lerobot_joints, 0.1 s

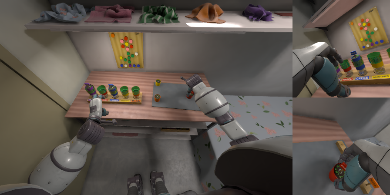R joints 22 39 -13 100 5 -94 77, 622 -498 62, 0 0 -100, 42 -91 0, 48, tips 21 22 153, 34 91 155, 9 90 155. L joints 1 42 -26 139 -27 -67 71, 514 217 192, 56 0 -83, -80 -26 -54, 80, tips 21 -8 153, 33 -107 154, 9 -108 155. Torso joints 554. Base. Head -8 53. Camera 122 -11 746, 60 -9 -80, -15 -99 0
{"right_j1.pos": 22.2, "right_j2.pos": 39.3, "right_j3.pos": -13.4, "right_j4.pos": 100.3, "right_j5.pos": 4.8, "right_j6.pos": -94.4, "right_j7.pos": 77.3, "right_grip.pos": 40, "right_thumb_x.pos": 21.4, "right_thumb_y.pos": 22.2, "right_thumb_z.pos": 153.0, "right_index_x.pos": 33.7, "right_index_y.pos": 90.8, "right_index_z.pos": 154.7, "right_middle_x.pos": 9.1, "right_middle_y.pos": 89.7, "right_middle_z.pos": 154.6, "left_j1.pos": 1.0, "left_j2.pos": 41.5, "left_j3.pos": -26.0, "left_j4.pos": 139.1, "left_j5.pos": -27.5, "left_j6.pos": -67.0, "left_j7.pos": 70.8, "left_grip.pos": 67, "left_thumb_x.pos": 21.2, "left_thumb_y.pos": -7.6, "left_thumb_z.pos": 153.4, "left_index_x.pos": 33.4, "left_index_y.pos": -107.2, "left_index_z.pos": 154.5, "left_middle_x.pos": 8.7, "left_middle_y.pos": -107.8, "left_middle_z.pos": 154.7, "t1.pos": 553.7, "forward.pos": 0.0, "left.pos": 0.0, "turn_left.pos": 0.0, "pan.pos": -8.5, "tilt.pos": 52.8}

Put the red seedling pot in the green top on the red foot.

{"right_j1.pos": 22.3, "right_j2.pos": 39.4, "right_j3.pos": -13.4, "right_j4.pos": 100.3, "right_j5.pos": 4.8, "right_j6.pos": -94.5, "right_j7.pos": 77.3, "right_grip.pos": 26, "right_thumb_x.pos": 22.4, "right_thumb_y.pos": 33.2, "right_thumb_z.pos": 152.0, "right_index_x.pos": 33.7, "right_index_y.pos": 86.4, "right_index_z.pos": 154.0, "right_middle_x.pos": 9.2, "right_middle_y.pos": 86.3, "right_middle_z.pos": 153.6, "left_j1.pos": 1.0, "left_j2.pos": 41.5, "left_j3.pos": -26.0, "left_j4.pos": 139.1, "left_j5.pos": -27.5, "left_j6.pos": -67.0, "left_j7.pos": 70.7, "left_grip.pos": 67, "left_thumb_x.pos": 21.1, "left_thumb_y.pos": -7.7, "left_thumb_z.pos": 153.4, "left_index_x.pos": 33.4, "left_index_y.pos": -107.4, "left_index_z.pos": 154.5, "left_middle_x.pos": 8.7, "left_middle_y.pos": -108.0, "left_middle_z.pos": 154.8, "t1.pos": 553.7, "forward.pos": 0.1, "left.pos": 0.0, "turn_left.pos": 0.0, "pan.pos": -8.4, "tilt.pos": 52.8}
